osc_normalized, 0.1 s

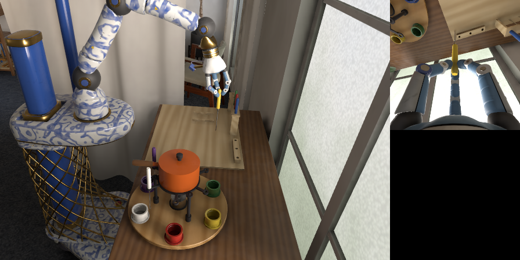R 610 -38 352, 30 -6 -95, 71 69 17, 9, tips 0 -14 146, 11 7 146, -9 6 146. Base. Camera 556 -1083 840, -3 84 -54, 100 7 5

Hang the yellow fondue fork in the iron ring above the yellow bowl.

[-0.009, -0.149, 0.002, 0.011, 0.011, -0.045, 1.00, 0.000, 0.000, 0.000, 0.000, 0.000, 0.000, 0.000, 0.000, 0.000, 0.000, 0.000, 0.000]
